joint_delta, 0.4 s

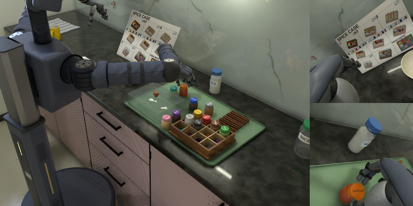R joints 93 50 -103 95 55 -87 103, 601 -339 72, 0 1 -100, 59 -81 -1, 37, tips 15 20 125, 23 73 125, 7 72 125, -10 41 66, -22 39 59. L joints 108 44 -69 116 80 -102 68, 479 149 333, 0 0 -100, -100 0 0, 96, tips 15 12 123, 21 -106 124, 4 -106 125, -13 -107 122, -28 -104 102. Torso joints 627. Base. Camera -621 -1148 960, 63 52 -57, 64 -77 0

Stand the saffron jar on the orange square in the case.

R490500498498492508506478t500502499i500492500m499497500r500500500l500500500 L500499500499500500500500 B500500500
